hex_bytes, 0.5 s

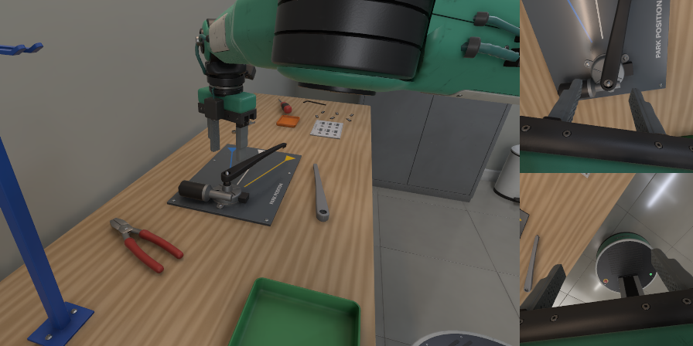R 358 104 871, 0 100 0, 88 0 47, 110. L -57 269 593, 1 100 0, 80 0 -60, 60. Camera 386, 2 48 88, 100 -3 0

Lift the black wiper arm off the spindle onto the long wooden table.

8008018008008008010008758298DA8097F88098FB
